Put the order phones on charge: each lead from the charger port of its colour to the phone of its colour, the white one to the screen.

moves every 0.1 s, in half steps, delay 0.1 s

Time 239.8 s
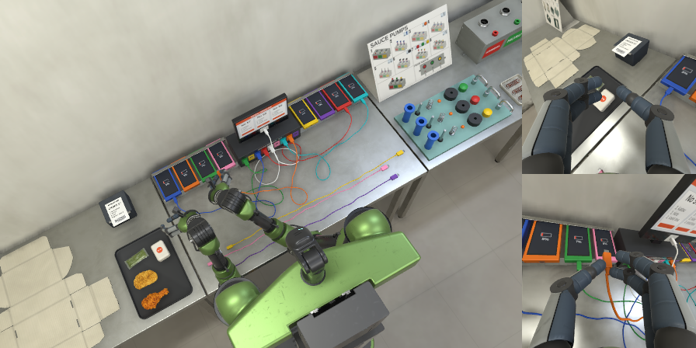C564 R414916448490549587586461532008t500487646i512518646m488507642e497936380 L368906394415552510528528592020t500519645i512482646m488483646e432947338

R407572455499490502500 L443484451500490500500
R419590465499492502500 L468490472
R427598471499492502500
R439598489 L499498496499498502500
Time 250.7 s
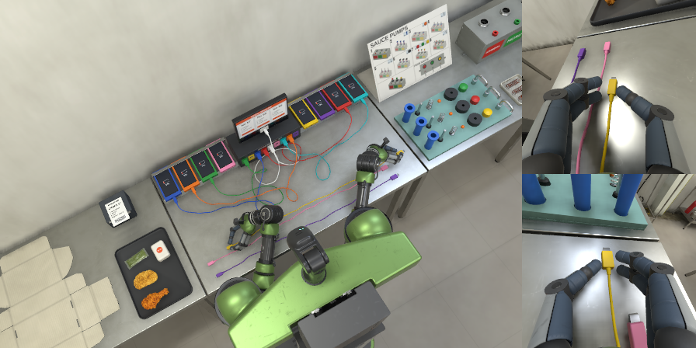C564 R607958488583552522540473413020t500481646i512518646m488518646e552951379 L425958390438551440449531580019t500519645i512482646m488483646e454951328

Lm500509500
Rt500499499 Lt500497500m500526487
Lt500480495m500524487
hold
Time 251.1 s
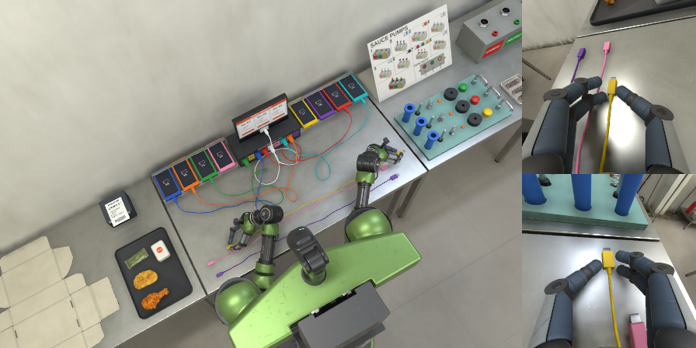C564 R607958488583552522540473413019t500481645i512518646m488518646e552951379 L425959390438551441449531580012t500518645i512482646m488496642e454951328

R499500496 Lt500482495m500519486
Rt500499501 Lm500527481
Lt500489496
hold
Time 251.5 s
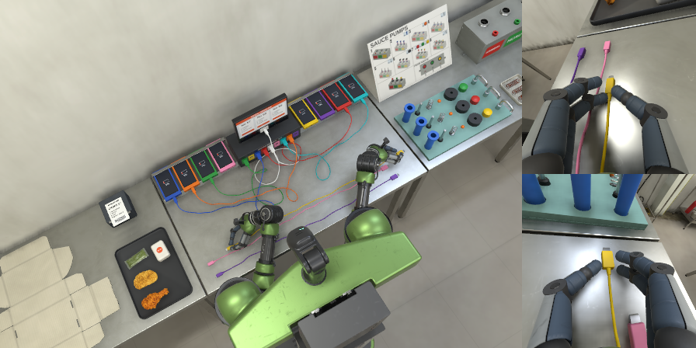C564 R607958488583552522540473413019t500481645i512518646m488518646e552951379 L425959390438551440449531580008t500512645i512482646m488492642e454951328

Rt500499501
hold
Rt500499501
hold
hold
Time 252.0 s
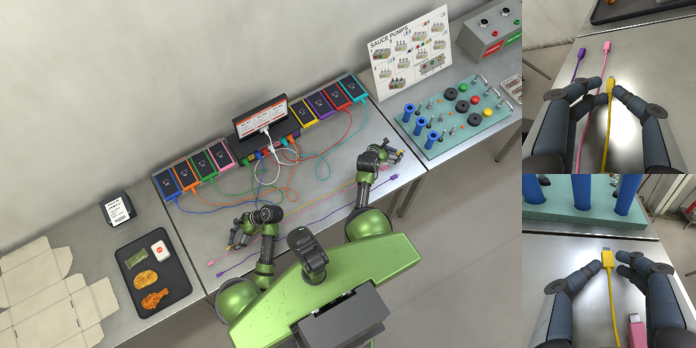C564 R607958488582552522540473413019t500481646i512518646m488518646e552951379 L425959390438551440449531580008t500513646i512482646m488493642e454951328

Rt500499500m500480493
Rt500511499m500474487
Rt500520494
Rt500520495m500479486
Rt500518494m500473482
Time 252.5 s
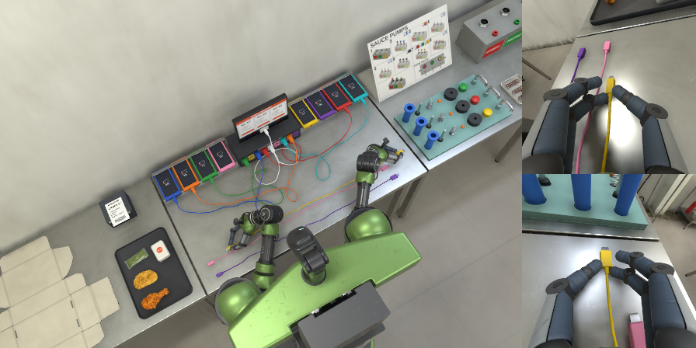C564 R607958487582552522540473413013t500483646i512518646m488508643e552951379 L425959390438551440449531580008t500513646i512482646m488493642e454951328

Rt500514495m500470480
hold
Rm500470481
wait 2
R498476501500498500500 L501476498500502500500
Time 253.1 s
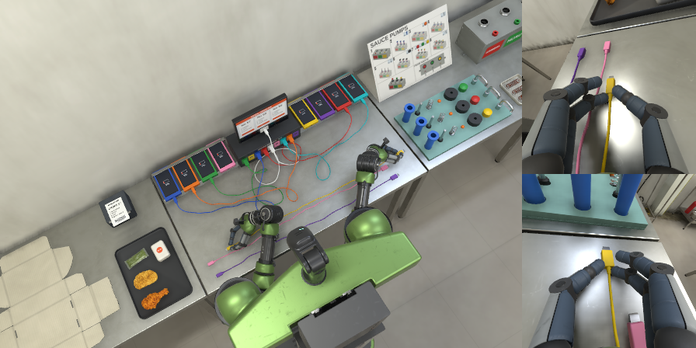C564 R607958487583552522540472413011t500485646i512518646m488510644e552951379 L425959390438551440449531580008t500513646i512482646m488493642e454951328

R490450506500496500500 L501452498500506500500
R469420522501488498500 L504436501500518500500
R446412537501478498500 L506434502498530499500
R427416558501470498500 L503436513496540501500
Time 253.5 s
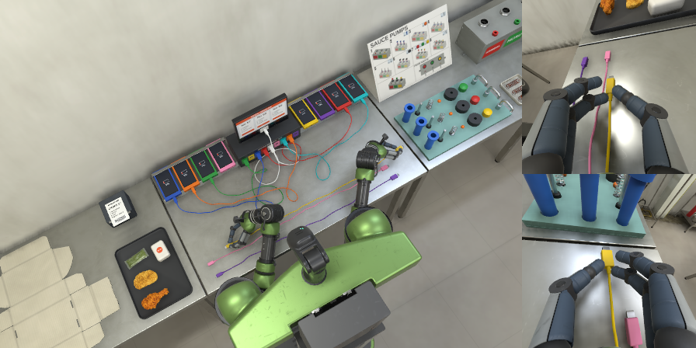C564 R604950490582552525544472415011t500485646i512518646m488509644e552951382 L426951390435551445454532583008t500513646i512482646m488493642e454951329

R420430571500464500500 L495442526496542501500
R415442580500462500500 L483450547498542501500
R414446584500460500500 L473458565498544499500
R412446583499460498500 L468462576498544499500
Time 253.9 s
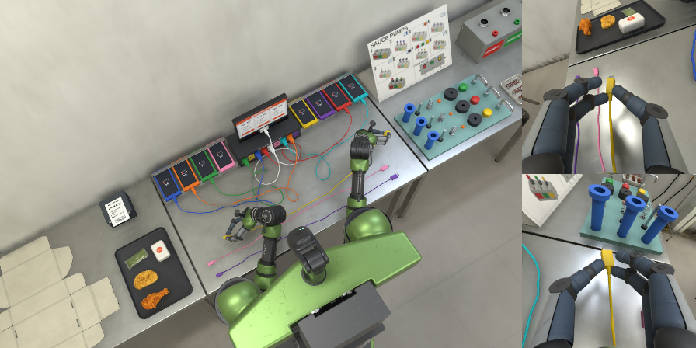C564 R590938503575551542561472426011t500485646i512518646m488509644e552948391 L424941397422550462477533591009t500513646i512482646m488493642e455951329

R412444577501460498500 L465464581498544499500
R406438554501460498500 L463464585498544499500
R401430528500462500500 L462466585498544499500
R399426490500466500500 L462466585498544499500
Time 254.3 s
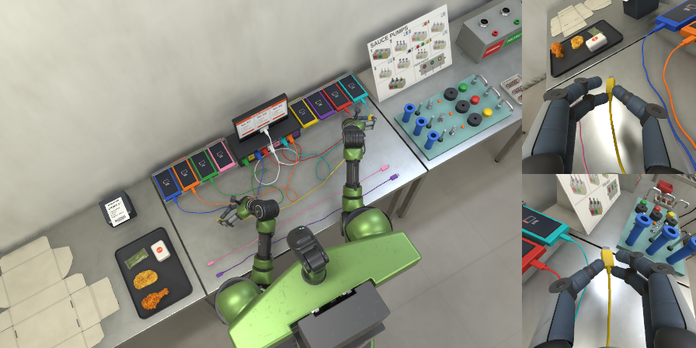C564 R573928517563551559577470443011t500485646i512518646m488509644e550944402 L418935412415550483502535594009t500513646i512482646m488493642e454950334

R398428463500470500500 L462466583498544499500
R395444445501470498500 L462464585498544499500
R390462440501470498500 L462464585498544499500
R384480438500470500500 L462466585498544499500
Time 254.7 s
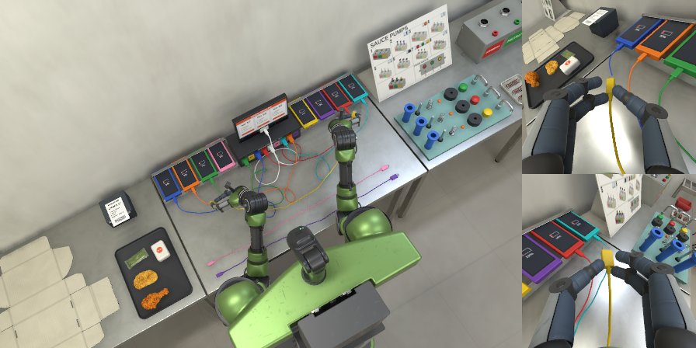C564 R555917511551550570586470459011t500485646i512518646m488509644e546943403 L411929428414550505526537589009t500513646i512482646m488493642e452948341

R382490440498472499500 L463466579498542499500
R379496441498472499500 L469472566498536499500
R381498444498470499500 L476478549500526500500
R381498444500470500500 L486486527500516500500
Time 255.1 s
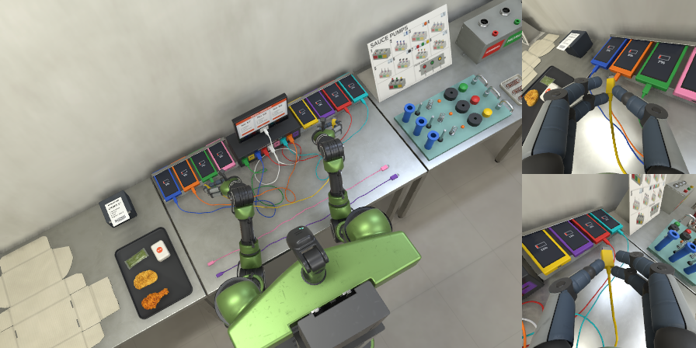C564 R533915501538550577592469475011t500485646i512518646m488509644e541945398 L405924443417551524547539580009t500513646i512482646m488493642e448944349

R381498442500470500500 L493494510
R379498441501470498500
R379498443501470498500
R381498444500470500500
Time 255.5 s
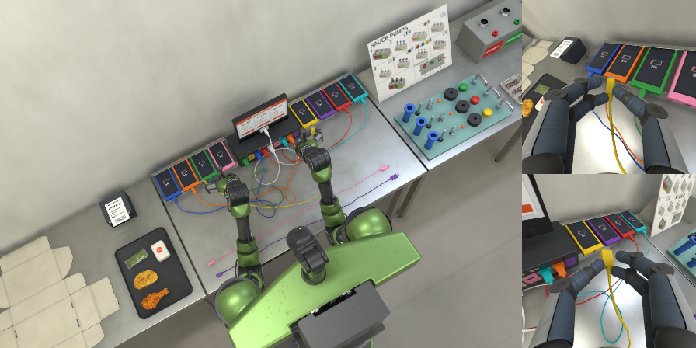C564 R511915492524550583595468492011t500485646i512518646m488509644e536947392 L404922445418551528551539577009t500513646i512482646m488493642e447943351

R381498444498470499500
R381500444498470499500 L501498498
R380502445500470500500
R382512446500470500500
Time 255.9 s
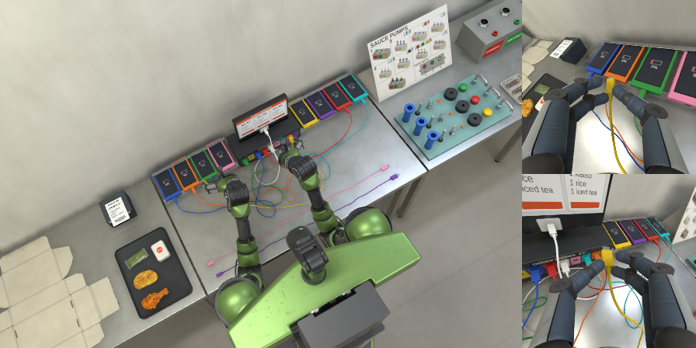C564 R490915482509551586594468509011t500485646i512518646m488509644e531947389 L404923445418551528550539577009t500513646i512482646m488493642e447943351

R386528449500470500500
R392552455498472499500
R401572462500476500500
R413590469500478500500
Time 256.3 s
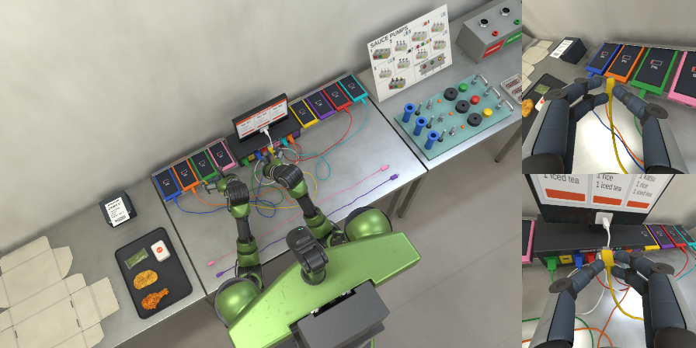C564 R469921474494551586591467525011t500485646i512518646m488509644e528948385 L404922445418551528550539577009t500513646i512482646m488493642e447943351

R424598476500480500500
R438598493500480500500
R451588511500478500500
R467570528500478500500
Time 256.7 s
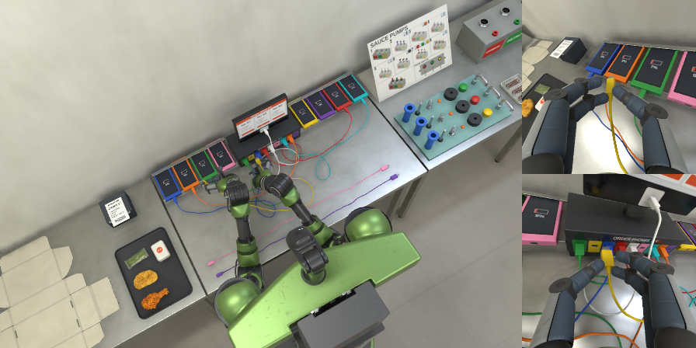C564 R455938471484551585587467536011t500485646i512518646m488509644e530950378 L404922445418551528551539577009t500513646i512482646m488493642e447943351

R480552534499482502500
R491528524499488502500
R497512512
hold
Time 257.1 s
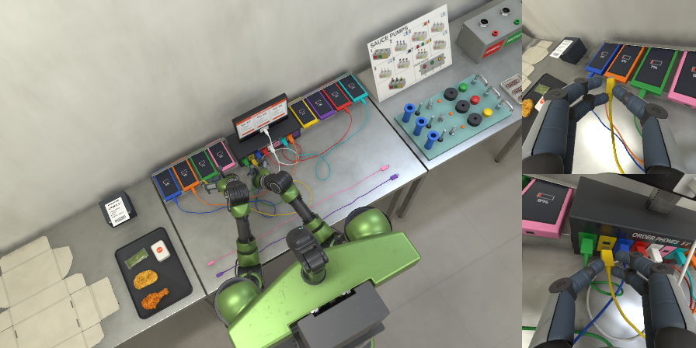C564 R451947477476551583583467545011t500485646i512518646m488509644e531950379 L404923445418551528551539577009t500513646i512482646m488493642e447943351

hold
hold
R497498503501508498500
R493500509501514498500
R491500510501514498500
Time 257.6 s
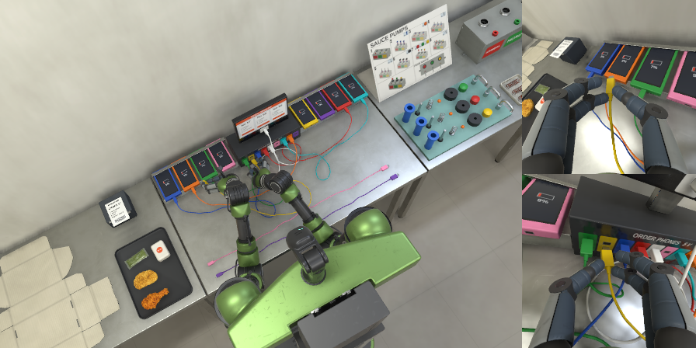C564 R451947477476551583583467544011t500485646i512518646m488509644e531950379 L404922445418551528550539577009t500513646i512482646m488493642e447943351

R493500509500508500500
R494498507
hold
R499498504
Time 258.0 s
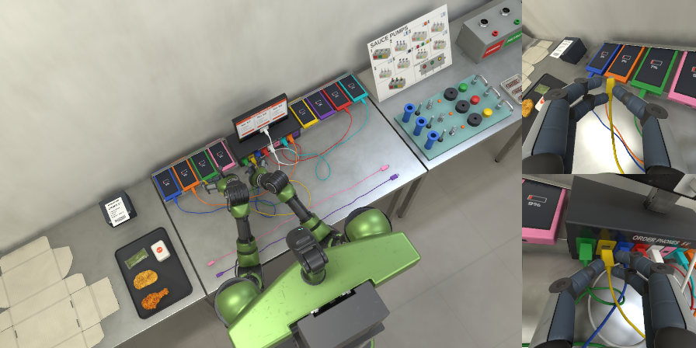C564 R450947479481551584586467539011t500485646i512518646m488509644e529949381 L404922445418551528551539577009t500513646i512482646m488493642e447943351

R500498506
R500500508
R498500508
hold
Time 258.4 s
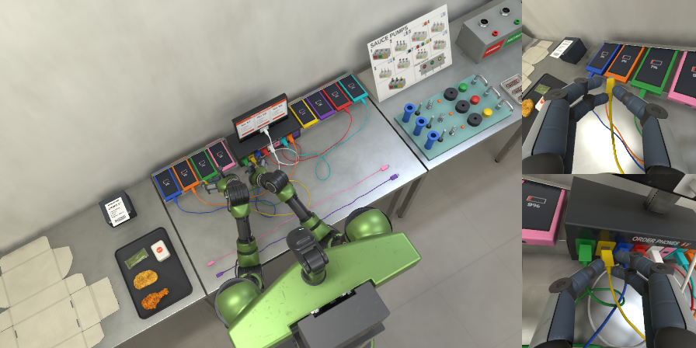C564 R450947479481551584586467539011t500485646i512518646m488510644e528949381 L404922445418551528551539577009t500513646i512482646m488493642e447943351

hold
R495500511502496501500
R491502516502490501500
R488502520502486501500
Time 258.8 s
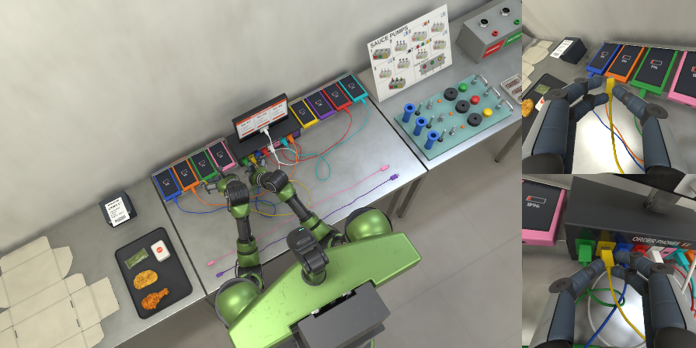C564 R450947479481551584586467540011t500485646i512518646m488510644e528949381 L404922445418551528550539577009t500513646i512482646m488493642e447943351

R486502521502486501500
R486502521502488501500
hold
hold
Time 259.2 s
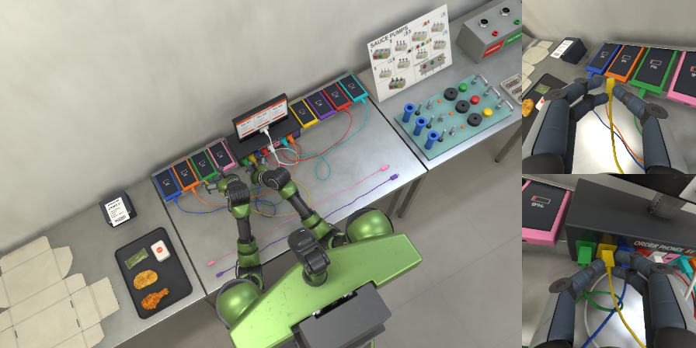C564 R450948481476551582583466545011t500486646i512518646m488510644e528948383 L405922445418551528551539577009t500513646i512482646m488493642e447943351

hold
hold
R495500505t500497500i500498501m500492498
R500500500t500496500m500508504
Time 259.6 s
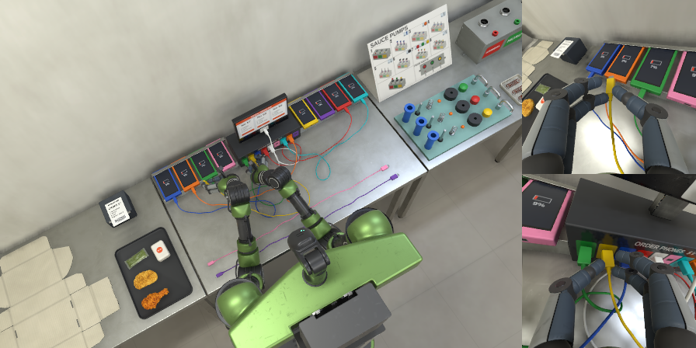C564 R450947481475551582582466546011t500486646i512518646m488510644e528948383 L404922445418551528550539577009t500513646i512482646m488493642e446943351

R502500499t500496499i500499500m500509504
R501496496500500500500m500510505
R508478488t500496500m500509504
R519460478500502500500m500508503
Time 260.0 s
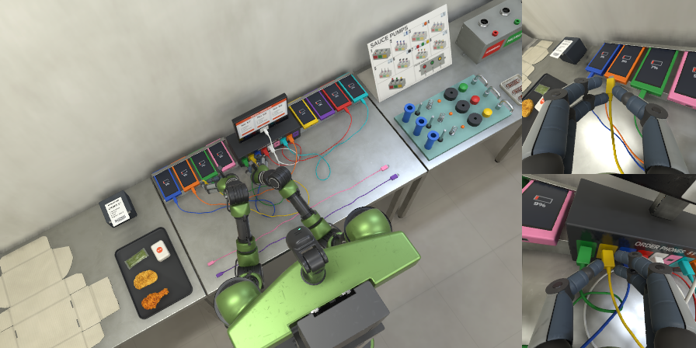C564 R450947481474551582582467547014t500484644i512516647m488515647e529949383 L403923445418551528550539577009t500513646i512482646m488493642e446943351

R553458473502514501500
R589470473501526502500t500501501m500499499 L505496497
R615484474501536502500m500496498 L527488501500504500500
R625490475499542502500m500495498 L555478505500508500500
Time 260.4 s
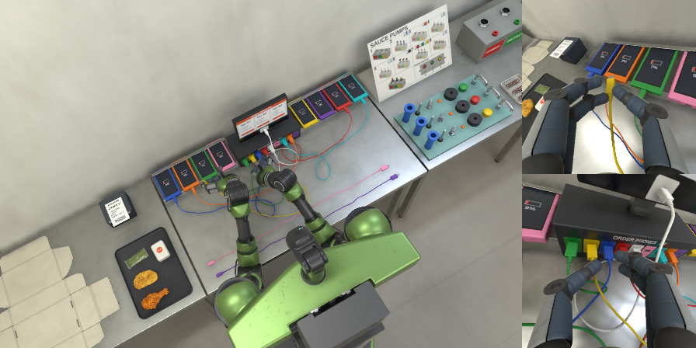C564 R460941476482551584586467538020t500481645i512516646m488520648e532950379 L404922445419551528551539577009t500513646i512482646m488493642e447943351

R629492478499544502500t500501500 L588468512500512500500
R629492478502544501500 L609466518500514500500
R629492478502544501500 L620470530500516500500
R629492478502544501500 L622478539500516500500
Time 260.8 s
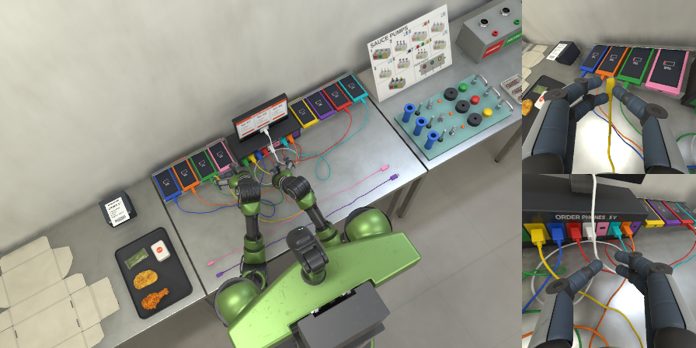C564 R484940473504551586594468515017t500482646i512516646m488516647e540953370 L420917448421551534556539573009t500513646i512482646m488493642e451942353

R628492480499544502500 L621488549500518500500
R628492480499544502500 L620494555500518500500
R628492480502544501500 L619498556500520500500
R629492478502544501500 L619498556502520501500
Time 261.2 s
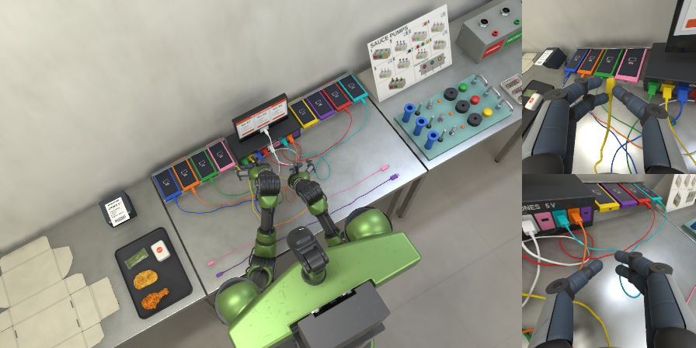C564 R507939469525551582595470490017t500483646i512516646m488516647e547953361 L441915457425550542563539567009t500513646i512482646m488493642e459939358

R629492478502544501500 L617500556502518501500
R629492478500544500500 L617500556501518498500
R628492480500544500500 L617498556501520498500
R628492480500544500500 L617500558501520498500
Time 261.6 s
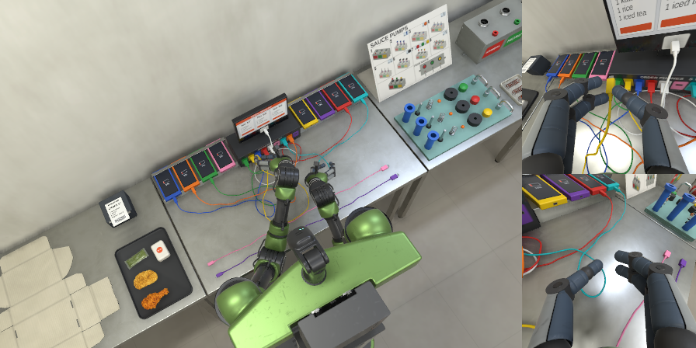C564 R531938465546551573589470465017t500483646i512516646m488516647e551953354 L463915468430550550570539560009t500513646i512482646m488493642e467934363

R626492480502544501500 L614510559500520500500
R626492480501544502500 L610524560500518500500
R628492480501544502500 L600546559500518500500
R628490480500544500500 L587566560502516499500
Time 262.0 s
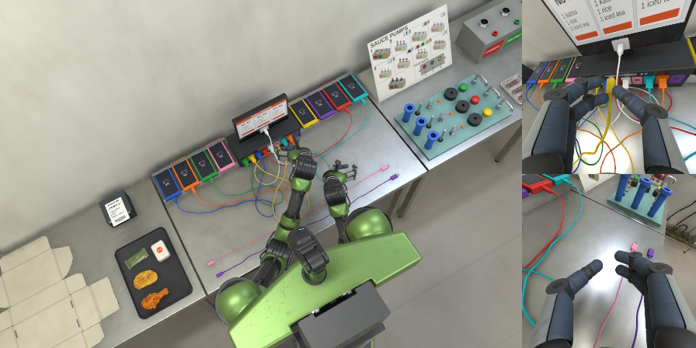C564 R554937462562551559577472443017t500483646i512516646m488516647e551953350 L483918479435550557576539551009t500513646i512482646m488493642e476927369

R628492480500544500500 L571584559502514499500
R624492481500542500500 L559594556501512498500
R604492484500536500500 L545584546501510498500
R580494487500526500500 L533566532501508498500
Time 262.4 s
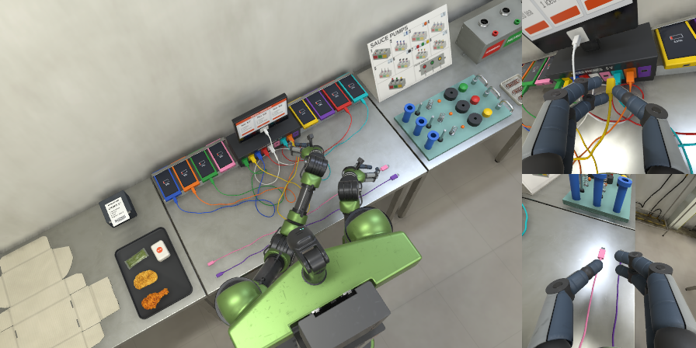C564 R577936458575552541560472425017t500483646i512516646m488516647e549953352 L496933490440550562580539546009t500513646i512482646m488493642e480923371

R546494492500516500500 L518538518
L507516506500504500500
hold
L499498498
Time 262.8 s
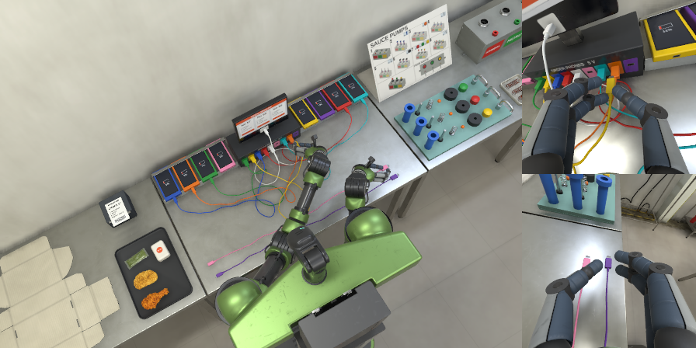C564 R585935457578552533553472420017t500483646i512516646m488516647e548953355 L500940493442550564581539543009t500513646i512482646m488493642e481920373

hold
B500499500
B500492500
B500478501
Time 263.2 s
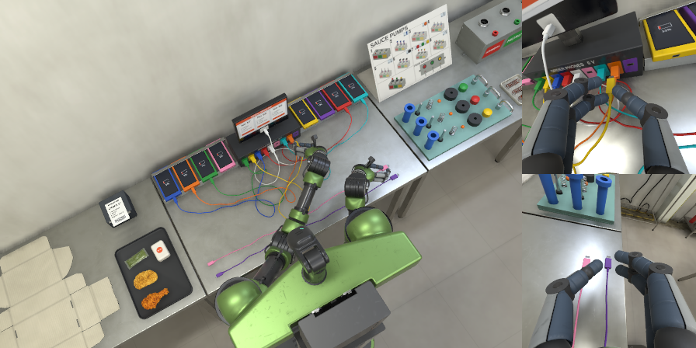C564 R585935457579552533553472420017t500483646i512516646m488516647e548953355 L500940493442550564582539543009t500513646i512482646m488493642e481921373

B501463501
B501454501
B501451501
R502500499 B500455501
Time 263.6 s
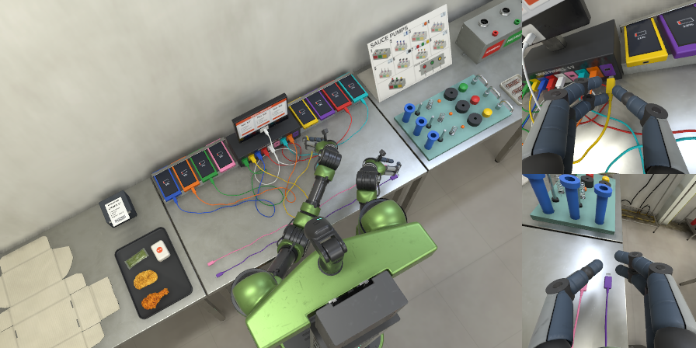C564 R599935465578552533553472420017t500483646i512516646m488516647e560953362 L514940501442550564581539543009t500513646i512482646m488493642e493920380

B500465501
R493494494502500499500 B500479501
hold
hold
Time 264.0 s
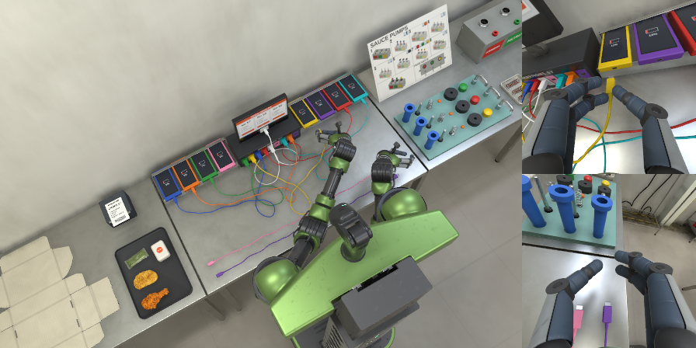C564 R611936472578552534553472420017t500483646i512516646m488516647e574953369 L526940508442550564581539543009t500513646i512482646m488493642e507921387

hold
hold
hold
hold
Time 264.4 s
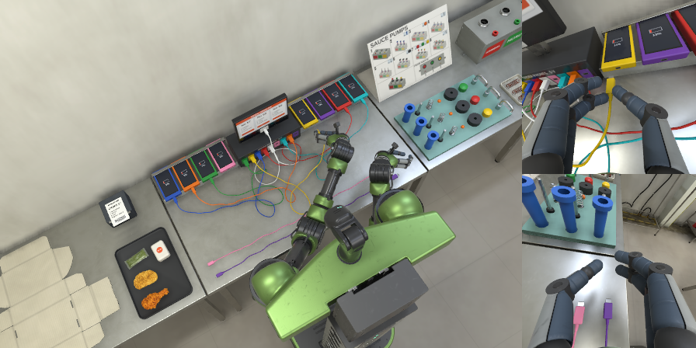C564 R610935471578552534553473420017t500483646i512516646m488516647e573953369 L524940507442550564581539543009t500513646i512482646m488493642e506921387

hold
hold
hold
hold
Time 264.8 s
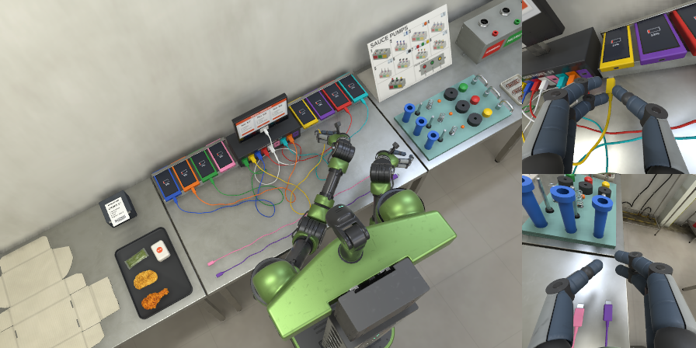C564 R610935471578552534553473420017t500483646i512516646m488516647e574953369 L525940507442550564581539543009t500513646i512482646m488493642e507921387

hold
L492514514
L483530531
L478540540
L479538538
